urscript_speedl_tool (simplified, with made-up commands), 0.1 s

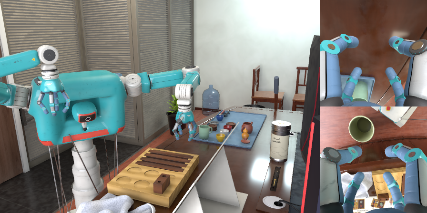R -414 284 1028, 0 100 1, 98 0 21, 51, tips 0 -32 123, 32 0 123, 0 32 123, -32 0 123. L 101 476 1209, 2 100 7, -90 5 -43, 64, tips 0 39 123, 38 0 123, 0 -39 123, -39 0 123. Base. Camera 564, -1 26 96, 100 3 0

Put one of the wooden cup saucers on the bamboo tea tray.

right: speedl(in_tool([0.000, 0.000, 0.000, 0.00, 0.00, 0.00]), a=5)
right: rq_move(152)
right: set_thumb([0.000, 0.000, 0.000])
right: set_index([0.000, 0.000, 0.000])
right: set_middle([0.000, 0.000, 0.000])
right: set_ring([0.000, 0.000, 0.000])
left: speedl(in_tool([-0.132, -0.206, -0.002, -0.09, -0.03, -0.05]), a=5)
left: rq_move(125)
left: set_thumb([0.000, 0.000, 0.000])
left: set_index([0.000, 0.000, 0.000])
left: set_middle([0.000, 0.000, 0.000])
left: set_ring([0.000, 0.000, 0.000])
set_base([0.000, 0.000, 0.00])
